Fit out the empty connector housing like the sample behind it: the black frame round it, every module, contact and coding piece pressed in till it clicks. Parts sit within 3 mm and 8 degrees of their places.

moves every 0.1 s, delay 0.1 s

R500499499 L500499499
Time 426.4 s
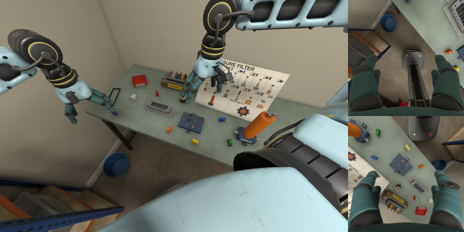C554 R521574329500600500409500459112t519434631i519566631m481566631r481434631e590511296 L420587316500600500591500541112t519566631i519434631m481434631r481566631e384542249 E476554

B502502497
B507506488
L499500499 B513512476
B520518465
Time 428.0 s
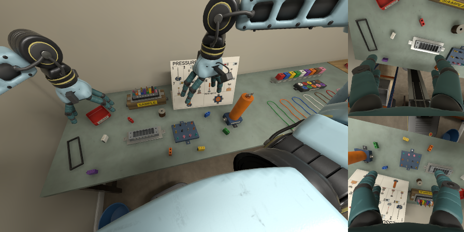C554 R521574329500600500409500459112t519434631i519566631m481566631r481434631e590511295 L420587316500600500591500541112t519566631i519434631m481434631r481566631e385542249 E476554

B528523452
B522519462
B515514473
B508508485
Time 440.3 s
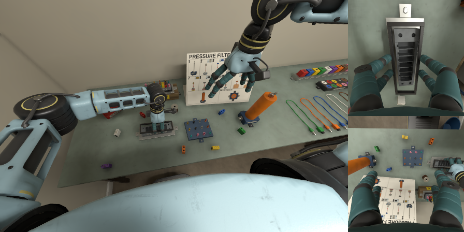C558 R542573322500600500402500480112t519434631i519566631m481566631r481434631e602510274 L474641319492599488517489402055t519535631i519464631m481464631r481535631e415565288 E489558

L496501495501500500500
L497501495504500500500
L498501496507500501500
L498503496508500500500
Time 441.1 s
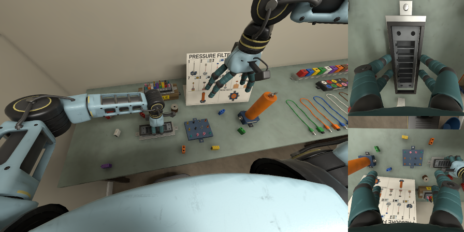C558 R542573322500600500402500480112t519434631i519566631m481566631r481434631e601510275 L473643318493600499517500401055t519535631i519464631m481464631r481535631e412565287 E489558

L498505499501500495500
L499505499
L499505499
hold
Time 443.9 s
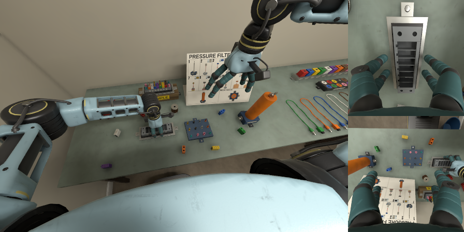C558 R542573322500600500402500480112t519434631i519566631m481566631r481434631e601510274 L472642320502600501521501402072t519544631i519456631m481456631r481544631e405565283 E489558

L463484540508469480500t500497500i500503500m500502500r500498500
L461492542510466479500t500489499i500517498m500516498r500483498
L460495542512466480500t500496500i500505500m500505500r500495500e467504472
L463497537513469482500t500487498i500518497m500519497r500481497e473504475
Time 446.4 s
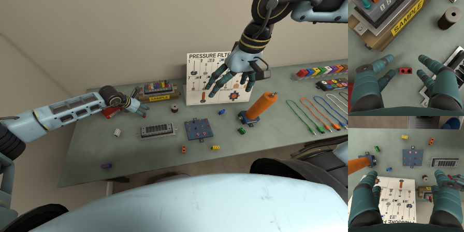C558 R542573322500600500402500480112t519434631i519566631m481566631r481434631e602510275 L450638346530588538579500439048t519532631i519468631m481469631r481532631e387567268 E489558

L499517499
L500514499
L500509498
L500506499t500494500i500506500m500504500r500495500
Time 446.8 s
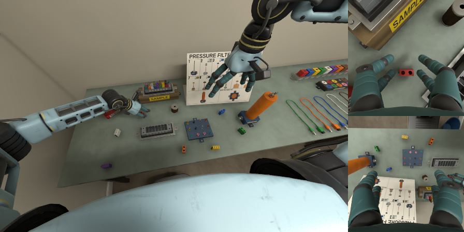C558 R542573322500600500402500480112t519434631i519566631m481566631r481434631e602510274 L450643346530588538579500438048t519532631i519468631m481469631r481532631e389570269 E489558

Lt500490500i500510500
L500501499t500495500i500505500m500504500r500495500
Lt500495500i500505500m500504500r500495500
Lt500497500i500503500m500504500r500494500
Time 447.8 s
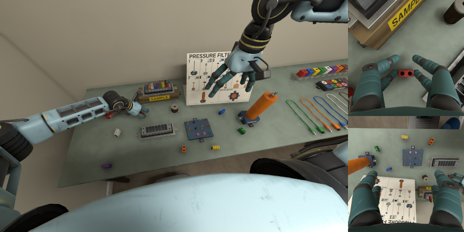C558 R542573322500600500402500480112t519434631i519566631m481566631r481434631e602510274 L450644346530588538579500439020t519518629i519483630m481475631r481523631e389570269 E489558

L501485498t500508502i500489503m500503500r500499500
L504472496500501500500t500511504m500504501
L517461488500507500500
L533458477500516500500m500506500r500497500
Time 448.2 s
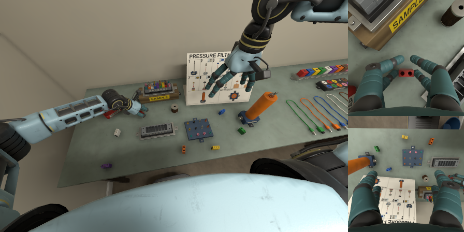C558 R542573322500600500402500480112t519434631i519566631m481566631r481434631e602510274 L451639346530588538579500438021t519520630i519482630m481475632r481525631e387568268 E489558

L547467468500525500500i500497501r500496500
L555479463500533500500t500501500m500506499r500495500
L558491460500537500500r500494499
L559496460500539500500m500506498r500493499
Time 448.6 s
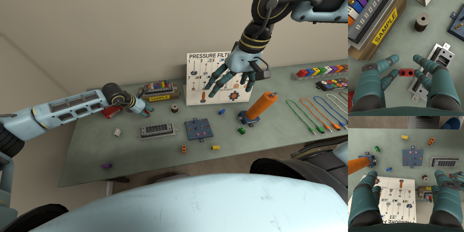C558 R542573322500600500402500480112t519434631i519566631m481566631r481434631e602510275 L463630338537588531563500423027t519522631i519478631m481476632r481525632e388565270 E489558

L554499462500535499500m500507498
L549499466500529499500r500492498
L537501473500521499500m500507498e518502514
L526503481500513500500r500491498
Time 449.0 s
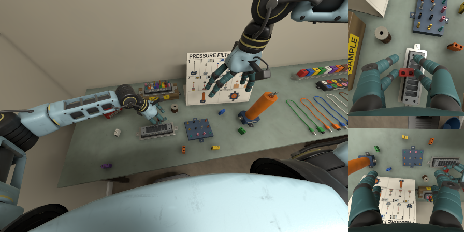C558 R542573322500600500402500480112t519434631i519566631m481566631r481434631e602509274 L481629326546588514529501404028t519522631i519478631m481476632r481525632e394567275 E489558

L514503489500507500500m500508497r500491497
Lr500490497
hold
Lm500509498r500490497
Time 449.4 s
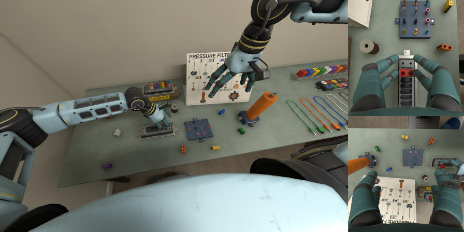C558 R542573322500600500402500480112t519434631i519566631m481566631r481434631e601510275 L487630321547588509517501402028t519522631i519478631m481476631r481524632e397567278 E489558

Lm500510498r500490497
Lr500489497
L501502498502500503500m500511497
L503507496506499509500m500512497
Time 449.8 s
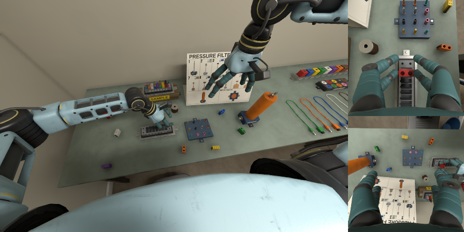C558 R542573322500600500402500480112t519434631i519566631m481566631r481434631e602510275 L488630321547588509517500401028t519522631i519478631m481475631r481524631e397567278 E489558

L505511495510499514500r500489497
L506512494512500516500m500513497
L506510495511500514500r500488497
L503507497m500513497
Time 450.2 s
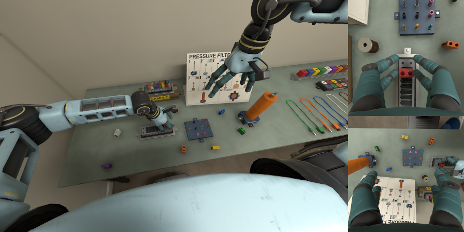C558 R542573322500600500402500480112t519434631i519566631m481566631r481434631e602510275 L489634320534592517517512402028t519522631i519478631m481476631r481524631e402566281 E489558

L501505498m500514496
Lr500487496
L500502498m500514496
L502501497m500515496r500486496
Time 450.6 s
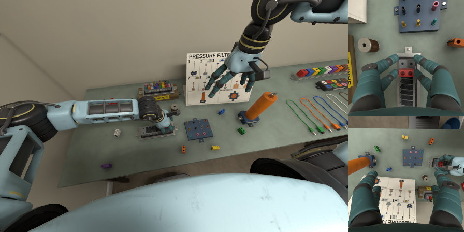C558 R542573322500600500402500480112t519434631i519566631m481566631r481434631e602510275 L489636320529593522516518403028t519522631i519478631m481476631r481524631e404566282 E489558

L501500497500500497500
L498500498499500492500
L494501500496500488500m500516496
L492502502492501486500r500485496
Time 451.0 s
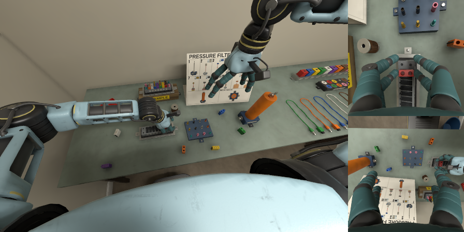C558 R542573322500600500402500480112t519434631i519566631m481566631r481434631e601510274 L490636320532592522516517403028t519522631i519478631m481476631r481524631e403567282 E489558

L492502503489500487500m500517495
L494502504489500490500
L497501503492500493500m500518494r500485495
hold
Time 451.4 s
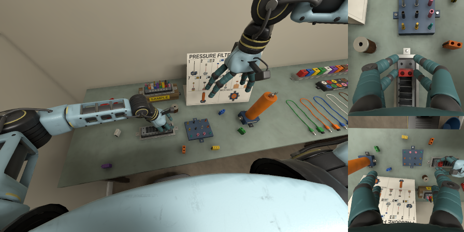C558 R542573322500600500402500480112t519434631i519566631m481566631r481434631e602510274 L488637321545588511518504402028t519522631i519478631m481475632r481523631e399569278 E489558

L499500500498500498500m500519494
hold
Lm500519494r500484495
hold
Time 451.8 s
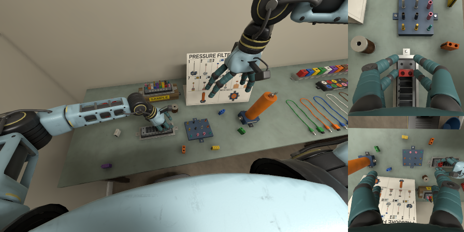C558 R542573322500600500402500480112t519434631i519566631m481566631r481434631e602510274 L488637321547588509517500402028t519522631i519478631m481476631r481523631e398569278 E489558

Lm500520494r500483495
L500502499
L500504499m500521493r500483494
L500506499
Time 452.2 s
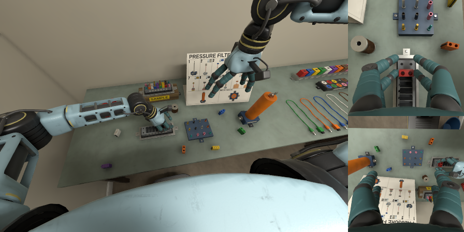C558 R542573322500600500402500480112t519434631i519566631m481566631r481434631e602510275 L488637321547588509518500402028t519522631i519478631m481476631r481524631e398569278 E489558

L500506499r500482494
L500506499m500521493
L500505499
L500503499m500522493r500481494
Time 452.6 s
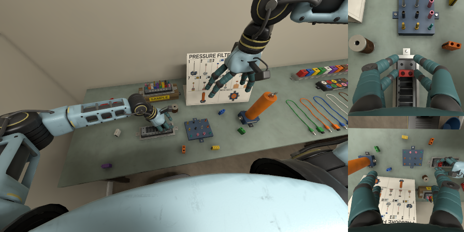C558 R542573322500600500402500480112t519434631i519566631m481566631r481434631e602510275 L488639322547588509518500402028t519522631i519478631m481476631r481524631e399570278 E489558

L500501499
hold
Lm500522492r500480493
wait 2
Lt500510500i500490500m500512495r500490496
L500500498m500510495r500491496
Lm500509496r500493496
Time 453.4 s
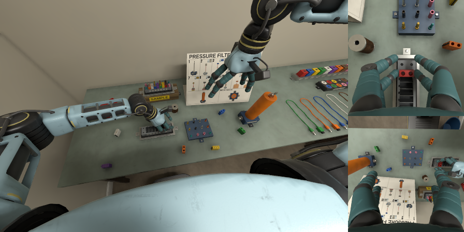C558 R542573322500600500402500480112t519434631i519566631m481566631r481434631e602510275 L488639322547588509518500402037t519527631i519474631m481477631r481525631e399570278 E489558

Lm500507497r500494497
Lm500506498r500495498
Lm500505498r500496499
Lm500503499r500498499
Lm500502499r500499500
L499500499m500501500r500501500
Lm500499500r500502500
Lr500503501
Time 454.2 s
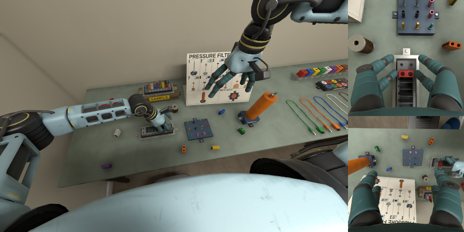C558 R542573322500600500402500480112t519434631i519566631m481566631r481434631e602510274 L488639321548588509518500402048t519532631i519468631m481474630r481527630e399570278 E489558

Lm500498501r500504501
Lm500496501r500505501
Lm500495501r500504501
Lm500495501
hold
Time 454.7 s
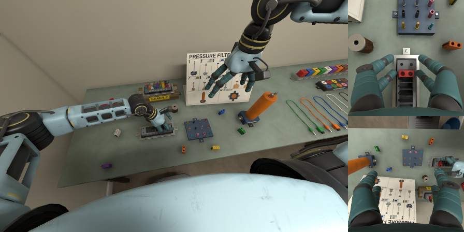C558 R542573322500600500402500480112t519434631i519566631m481566631r481434631e602510275 L488639321547588509518500402048t519532631i519468631m481470631r481531631e399570278 E489558

Lr500501500
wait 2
L500494499
L500490498500500502500
L501488499499500508500
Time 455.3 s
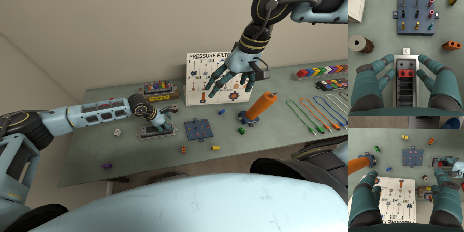C558 R542573322500600500402500480112t519434631i519566631m481566631r481434631e602510275 L488638321547588509518500402048t519532631i519468631m481468631r481532631e399570278 E489558

L502489499497500516500
L503493499497500520500
L503497499497500519500t500494500i500506500m500506500r500494500
L502499499498500514500t500488500i500512500m500512500r500488500
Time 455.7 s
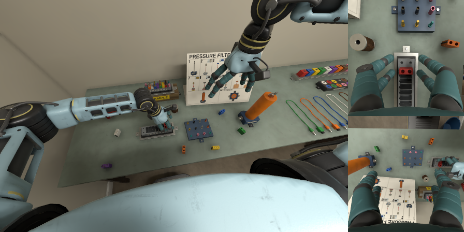C558 R542573322500600500402500480112t519434631i519566631m481566631r481434631e602510275 L488636321533594506517500402048t519532631i519468631m481468631r481532631e403566282 E489558

L501499499t500488500i500512500m500512500r500488500
Lt500488500i500512500m500513500r500488500
Lt500497500i500503500m500504500r500497500
Lt500490496i500516494m500516494r500484494
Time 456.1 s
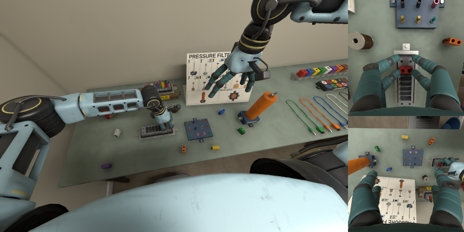C558 R542573322500600500402500480112t519434631i519566631m481566631r481434631e601510274 L488635321524597505518500402021t519518631i519481631m481481631r481519631e408564285 E489558

Lt500495500i500505500m500505500r500495500
hold
Lt500498500i500504499m500504499r500496499
Lt500483492i500526487m500526486r500474487
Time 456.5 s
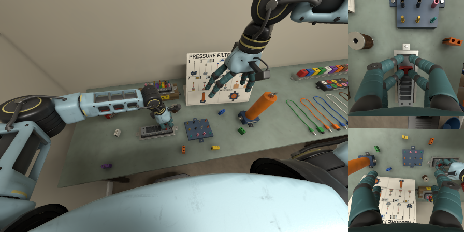C558 R542573322500600500402500480112t519434631i519566631m481566631r481434631e601510274 L488635321524597505518500402008t519512631i519488630m481488631r481512630e408564285 E489558

Lt500501501i500499501m500499501r500500501
L499502498t500505502r500506503
L499504498m500493503
L499504499
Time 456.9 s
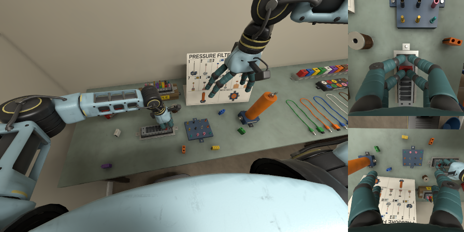C558 R542573322500600500402500480112t519434631i519566631m481566631r481434631e602510275 L489636321524597505517500402005t519511631i519490630m481490630r481510630e408564285 E489558

L499503499
L499503499
L499504499
L499506499m500498501r500502501
